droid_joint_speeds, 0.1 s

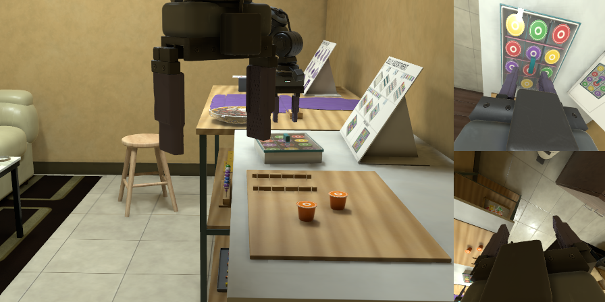R joints 82 25 -107 64 -68 2 131, 578 -214 279, 0 0 -100, 0 -100 0, 94. L joints -40 -4 80 85 -69 -48 134, -132 537 109, 0 0 -100, 53 85 0, 45. Torso joints 681. Base. Camera 1000 -517 389, -78 58 -24, 60 80 1

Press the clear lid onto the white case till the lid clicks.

[-0.01, 0.00, 0.00, 0.01, 0.01, -0.01, 0.01, 0.00, -0.55, -0.36, -0.11, 0.58, -0.23, 0.43, 0.39, 0.36, 0.004, 0.000, 0.000, 0.00]
